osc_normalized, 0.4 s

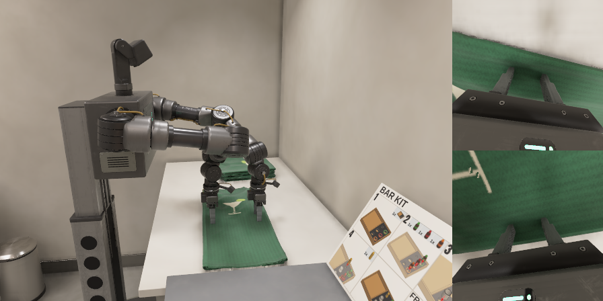R 366 -2 821, 0 0 -100, 0 -100 0, 55. L 563 -5 820, 0 0 -100, -1 -100 0, 55. Base. Camera 314 -1234 1470, 9 96 -27, 100 -10 -2

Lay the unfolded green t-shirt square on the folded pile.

[0.002, 0.000, -0.030, 0.011, -0.004, 0.000, -0.13, 0.001, -0.003, -0.034, 0.000, 0.000, 0.000, -0.12, 0.000, 0.000, 0.000]
